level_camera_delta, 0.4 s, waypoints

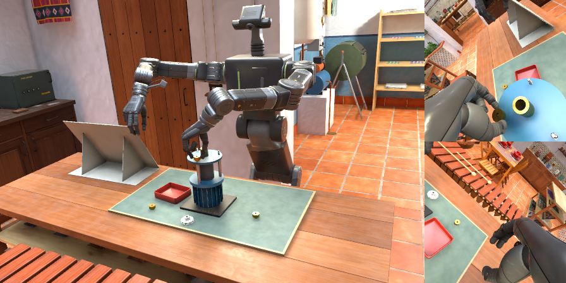R -323 404 1350, 0 100 0, -33 0 -94, 41, tips 15 19 124, 24 75 126, 6 74 125, -10 40 66, -22 39 59. L -88 446 1134, 0 100 1, 97 0 -26, 13, tips 16 -26 125, 15 -64 125, 7 -43 74, -10 -40 66, -22 -39 60. Base. Camera 1519, -2 33 94, 100 7 0

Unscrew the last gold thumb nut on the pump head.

R500500500500500500501t500500500i500499500m500500500r500500500l500500500 L500500499499469500487t500489497i501510497m500500495r500500495l501499497 B500500500
